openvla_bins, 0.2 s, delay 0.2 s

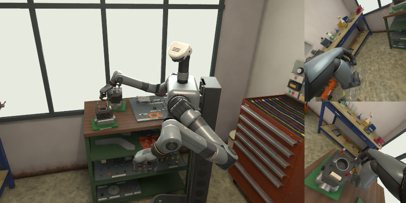R -367 -8 1805, -5 90 43, -95 9 -30, 0, tips 17 34 108, 25 56 109, 6 45 66, -13 42 59. L -32 291 956, -2 90 43, 97 12 -22, 10, tips 18 -28 107, 26 -65 109, 6 -44 75, -13 -40 67. Camera 957, 2 -90 -43

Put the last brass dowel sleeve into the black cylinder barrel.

128 129 128 128 128 128 0 128 128 128 128 128 128 128 128 128 128 128 128 128 128 128 128 128 128 27 128 128 128 128 128 128 128 128 128 128 128 128
